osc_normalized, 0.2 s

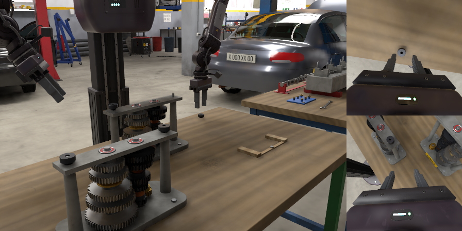R 405 -329 246, 18 54 -82, 95 -31 0, 53. L 154 337 65, 0 0 -100, 31 -95 0, 44. Base. Camera 1292 -513 439, -82 50 -29, 53 85 -1

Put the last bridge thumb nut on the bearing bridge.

[0.000, 0.002, 0.001, 0.000, 0.000, 0.000, 0.03, -0.049, 0.049, -0.028, 0.004, 0.014, 0.041, 0.20, 0.000, 0.000, 0.000]
